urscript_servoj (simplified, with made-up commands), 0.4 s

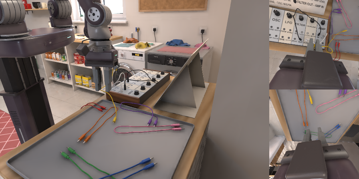R joints 14 33 26 89 -12 30 -90, 458 -312 1051, -1 -11 -99, 100 -6 0, 26. L joints -26 32 39 118 3 -49 1, 413 25 1019, 61 -25 -75, -38 -93 0, 10. Torso joints 882. Base. Camera 655 -826 1286, -16 89 -42, 99 16 -3
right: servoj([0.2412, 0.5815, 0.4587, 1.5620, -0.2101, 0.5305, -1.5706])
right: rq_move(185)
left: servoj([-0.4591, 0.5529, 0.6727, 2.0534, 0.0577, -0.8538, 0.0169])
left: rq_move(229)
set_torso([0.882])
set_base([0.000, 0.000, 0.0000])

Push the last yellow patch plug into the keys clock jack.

right: servoj([0.1594, 0.7333, 0.5301, 1.4832, -0.2952, 0.3861, -1.4572])
left: rq_move(255)
set_base([0.000, 0.000, -0.0001])
